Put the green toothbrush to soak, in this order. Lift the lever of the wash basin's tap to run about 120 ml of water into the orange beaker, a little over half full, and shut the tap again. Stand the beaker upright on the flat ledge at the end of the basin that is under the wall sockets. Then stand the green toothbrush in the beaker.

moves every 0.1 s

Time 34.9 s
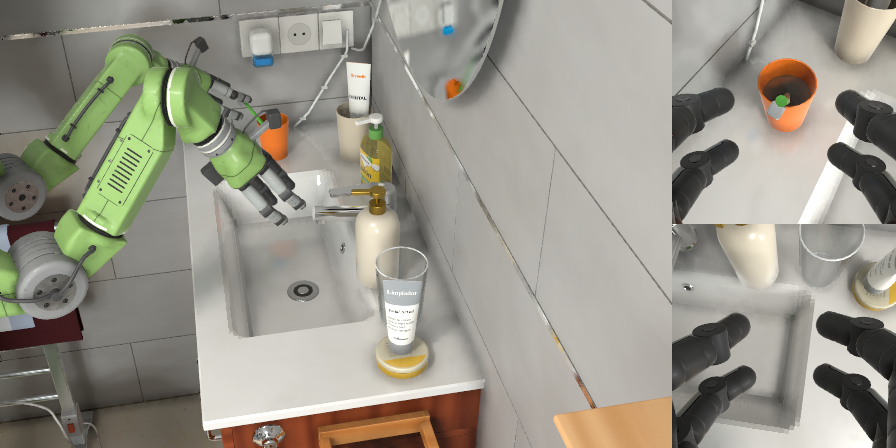C536 R477694527554582520534500406038t519473647i518527646m482527647r482473647e396696486 L442711645561562549563500423059t518538647i518463647m482463647r482537646e354713571

L492452494490500513500
L493454495490500513500
L494460496492500511500
L495469497494500508500
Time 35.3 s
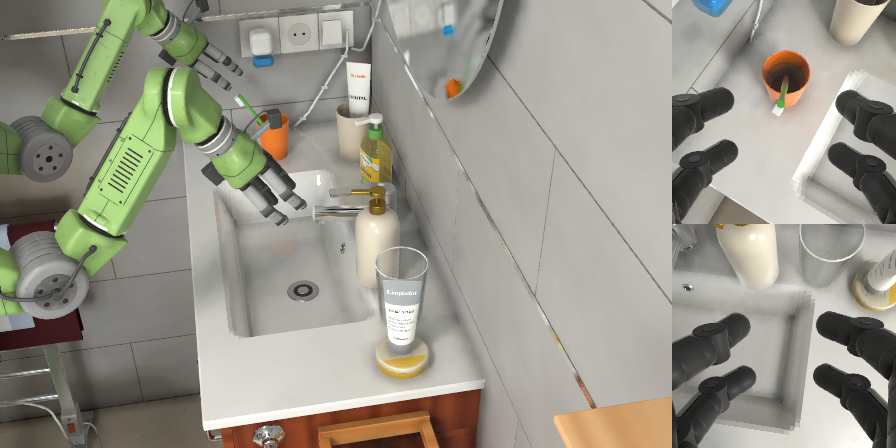C536 R478694527554582519534500406038t519473647i518527646m482527647r482473647e396696486 L439694642550577540563500423059t518538647i518463647m482462647r482537646e366699581

L496479497496500506500
L497489498
hold
hold
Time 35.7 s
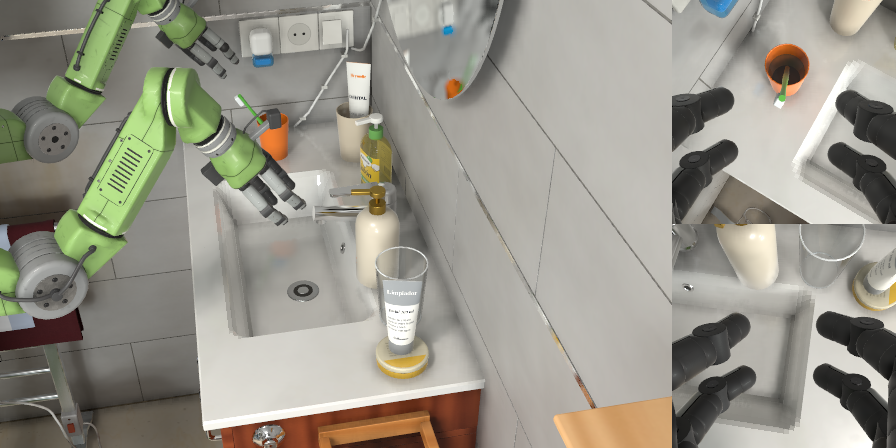C536 R477694527554582520534500406038t519473647i518527646m482527647r482473647e396696486 L438689642546581537563500423059t518538647i518462647m482462647r482537646e369693583

hold
hold
hold
hold
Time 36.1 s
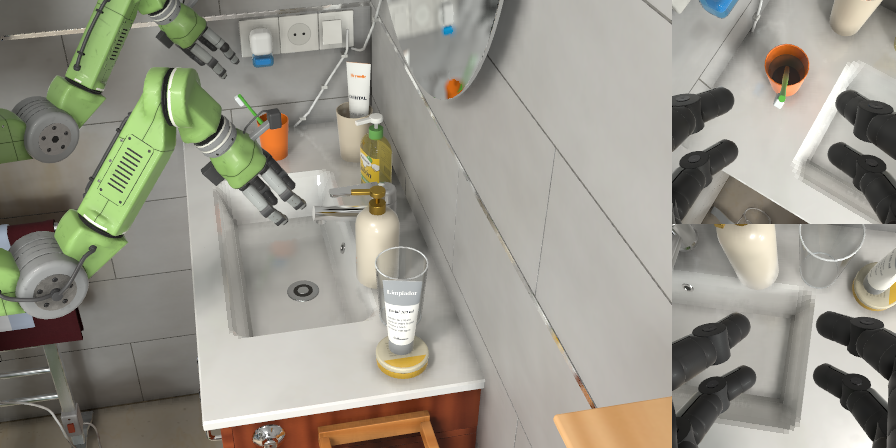C536 R477694527554582520534500406038t519473647i518527646m482527647r482473647e396696486 L438689642546581537563500423059t518538647i518462647m482462647r482537646e369693583

hold
hold
hold
hold
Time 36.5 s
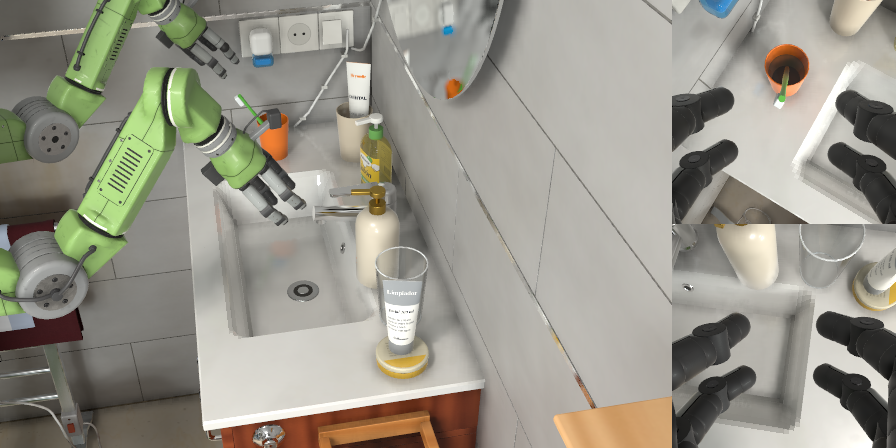C536 R477694527554582520534500406038t519473647i518527646m482527647r482473647e396696486 L438689642546581537563500423059t518538647i518462647m482462647r482537646e369693583

hold
hold
hold
hold
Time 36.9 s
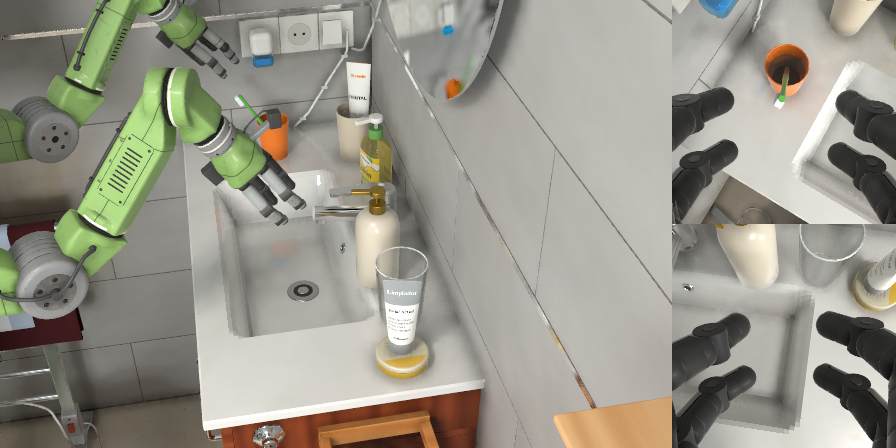C536 R477694527554582520534500406038t519473647i518527646m482527647r482473647e396696486 L438689642546581537563500423059t518538647i518462647m482462647r482537646e369693583

done
